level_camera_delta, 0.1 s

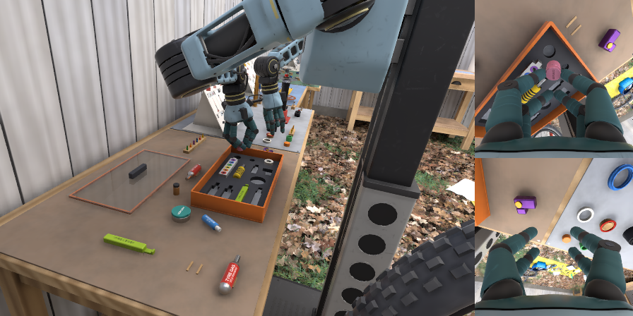R 167 337 1017, 26 96 1, -12 2 99, 48, tips 19 -32 131, 19 32 131, -19 32 131, -19 -32 131. L 46 342 848, 24 97 1, 85 -22 48, 19, tips 18 16 131, 19 -18 131, -19 -8 129, -19 8 129. Base. Camera 422, 3 42 91, 100 -8 0

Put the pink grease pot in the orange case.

R507501503502503495501i500501500m500499500r500501500 L497516515484507519486t500495499i500509498r500500500 B500500500
